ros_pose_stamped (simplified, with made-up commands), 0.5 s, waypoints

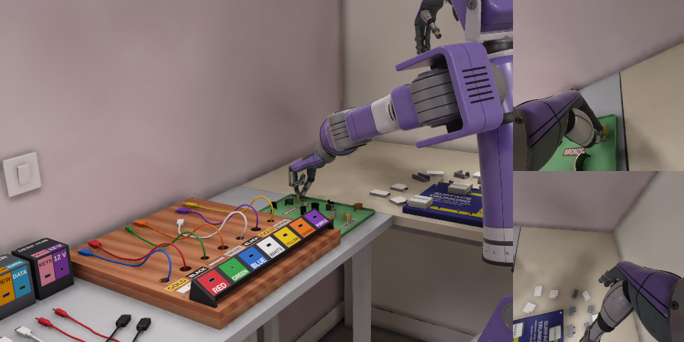R 562 -368 437, -44 18 -88, 83 -29 -47, 96, tips 15 -12 123, 21 106 124, 4 106 125, -13 107 122. L 653 72 31, 10 10 -99, -70 -70 -14, 0, tips 15 -40 124, 16 -53 126, 7 -44 66, -10 -41 59. Base. Camera -763 1141 645, 80 -52 -29, -55 -83 -5
right_pose: {position: {x: 0.5617, y: -0.3684, z: 0.4373}, orientation: {x: -0.793, y: -0.557, z: 0.132, w: 0.206}}
right_gripper: {position: 0.0960}
right_thumb: {thumb_x: 0.0150, thumb_y: -0.0121, thumb_z: 0.1230}
right_index: {index_x: 0.0211, index_y: 0.1057, index_z: 0.1242}
right_middle: {middle_x: 0.0040, middle_y: 0.1063, middle_z: 0.1253}
right_ring: {ring_x: -0.0125, ring_y: 0.1067, ring_z: 0.1216}
left_pose: {position: {x: 0.6534, y: 0.0724, z: 0.0314}, orientation: {x: -0.920, y: 0.384, z: -0.028, w: 0.064}}
left_gripper: {position: 0.0000}
left_thumb: {thumb_x: 0.0148, thumb_y: -0.0399, thumb_z: 0.1244}
left_index: {index_x: 0.0164, index_y: -0.0531, index_z: 0.1259}
left_middle: {middle_x: 0.0066, middle_y: -0.0437, middle_z: 0.0663}
left_ring: {ring_x: -0.0098, ring_y: -0.0414, ring_z: 0.0591}
base: {forward: 0.0000, left: 0.0000, turn_left: 0.000}

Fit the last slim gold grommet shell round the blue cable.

right_pose: {position: {x: 0.5616, y: -0.3685, z: 0.4375}, orientation: {x: -0.793, y: -0.557, z: 0.132, w: 0.206}}
right_thumb: {thumb_x: 0.0149, thumb_y: -0.0120, thumb_z: 0.1231}
left_pose: {position: {x: 0.5968, y: 0.1764, z: 0.1101}, orientation: {x: -0.919, y: 0.394, z: -0.009, w: 0.025}}
left_gripper: {position: 0.0003}
left_thumb: {thumb_x: 0.0159, thumb_y: -0.0463, thumb_z: 0.1224}
left_index: {index_x: 0.0175, index_y: -0.0470, index_z: 0.1237}
left_middle: {middle_x: 0.0066, middle_y: -0.0437, middle_z: 0.0662}
left_ring: {ring_x: -0.0098, ring_y: -0.0414, ring_z: 0.0590}
